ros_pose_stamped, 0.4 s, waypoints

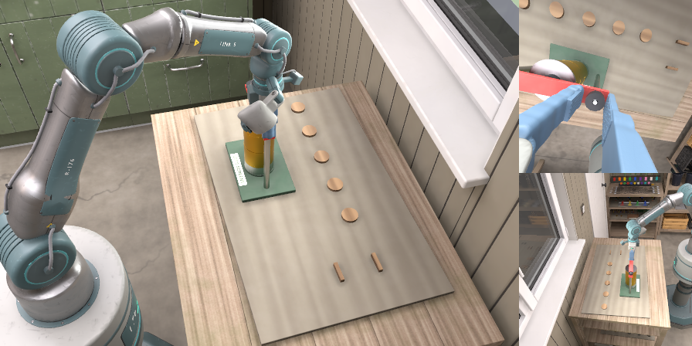R 498 334 255, 2 -6 -100, 16 -98 6, 36. Base. Camera 439 -571 1182, 3 64 -77, 100 -4 0
pose: {position: {x: 0.4980, y: 0.3345, z: 0.2548}, orientation: {x: 0.996, y: 0.081, z: 0.006, w: 0.032}}
gripper: {position: 0.0361}
base: {forward: 0.0000, left: 0.0000, turn_left: 0.000}

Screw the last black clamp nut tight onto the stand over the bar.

pose: {position: {x: 0.4988, y: 0.3379, z: 0.2539}, orientation: {x: 0.991, y: 0.126, z: 0.006, w: 0.032}}
gripper: {position: 0.0141}
